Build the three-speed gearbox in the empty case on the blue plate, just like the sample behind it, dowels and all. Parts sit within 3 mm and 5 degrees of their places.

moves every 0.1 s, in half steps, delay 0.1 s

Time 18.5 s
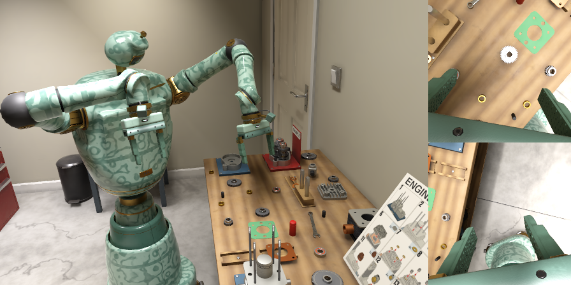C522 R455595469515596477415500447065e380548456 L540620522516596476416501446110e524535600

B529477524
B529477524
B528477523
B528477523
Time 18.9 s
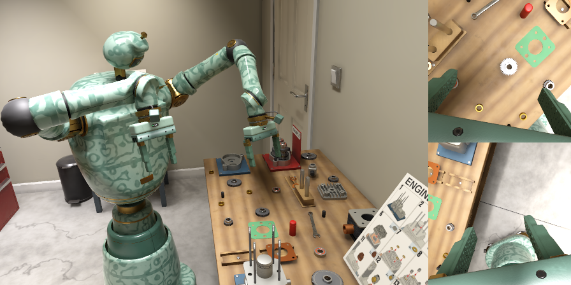C522 R465595457516596478419500441065e390548439 L545620516518596478420501440110e524535593

B528478523
B528478523
B528477524
B528478523
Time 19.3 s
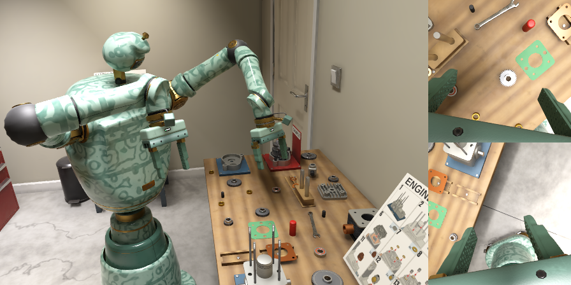C522 R475595447518596479423500436065e401548423 L551620511519596479424501434110e525535586

B528478523
B528478523
B527478523
B526479521
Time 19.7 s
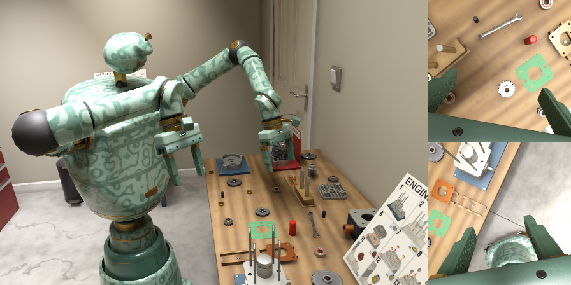C522 R485595437519596480428500431065e414548409 L557620506520596480429501429110e526535579

B526479521
B526479522
B526479522
B525480521
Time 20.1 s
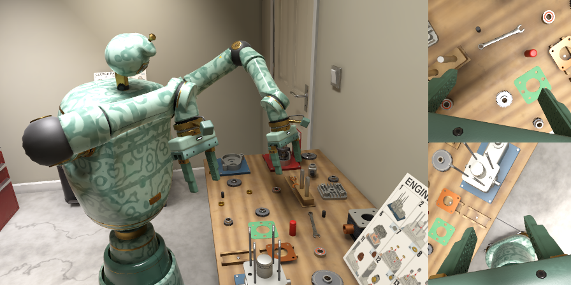C522 R496595428520596481433500426065e426548396 L563620502522596482434501425110e527535573

B525480520
B524480520
B524481520
B523482519
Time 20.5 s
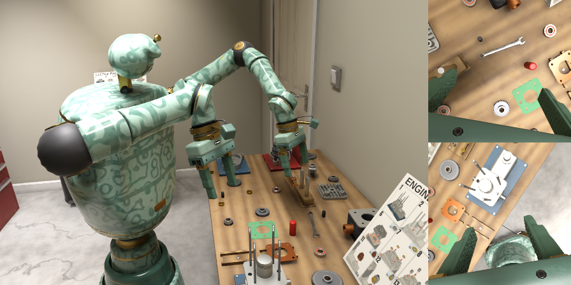C522 R506595421521596483437500422065e439548384 L569620499523596483439501421110e528535567

B523482518
B522482518
B521483518
B520484517
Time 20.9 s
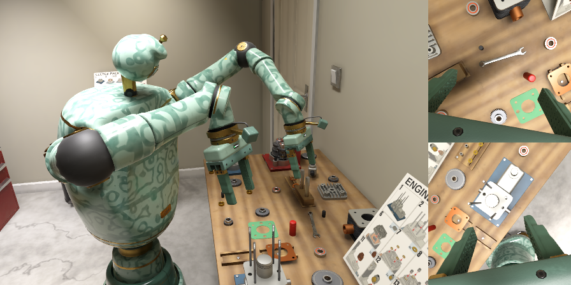C522 R516595415522596484442500419065e451548374 L574620496524596484443501418110e530535562

B520484516
B519484516
B518485515
B517486514
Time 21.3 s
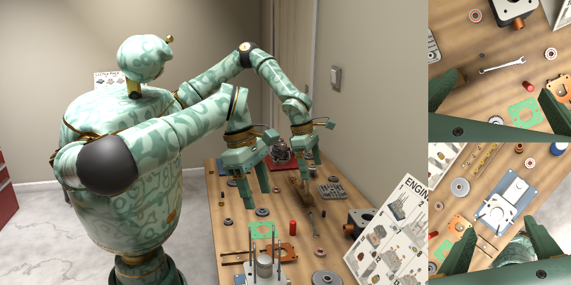C522 R524595410523596485445500416065e462548366 L579620494524596485447501415110e532535557

B517487514
B516487514
B515488513
B514488511
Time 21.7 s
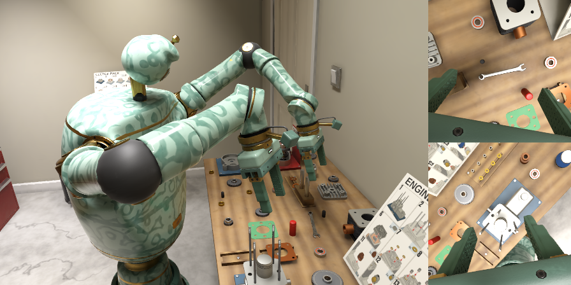C522 R533595406524596486449500414065e472548359 L583620492525596486451501413110e534535554

B513489510
B512490510
B511491510
B510492509
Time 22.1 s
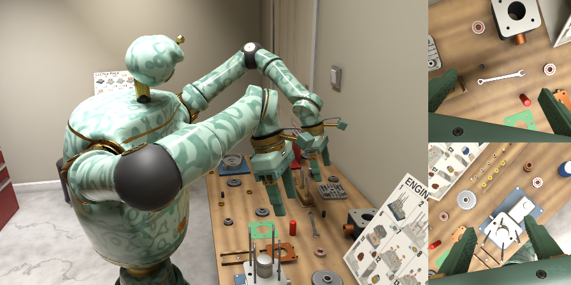C522 R539595403524596487452500412065e480548355 L587620491525596487453501412110e535535551

B509492508
B509493507
B508494506
B506495505
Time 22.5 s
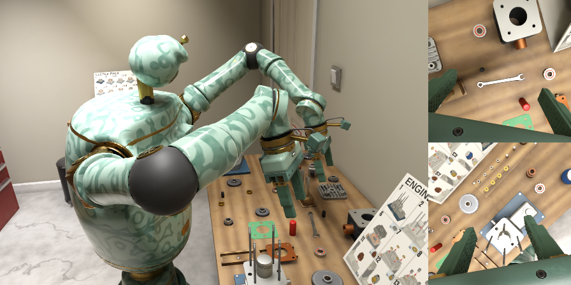C522 R543595401524596487454500411065e486548351 L589620490526596488455501410110e536535549

B505496505
B505496504
B504497503
B502498502
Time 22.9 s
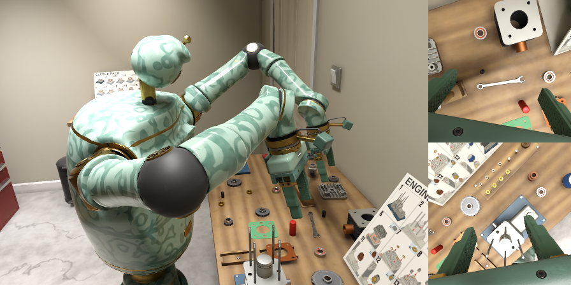C522 R546595400525596488455500411065e489548349 L590620490526596488457501410110e537535548

hold
hold
hold
hold
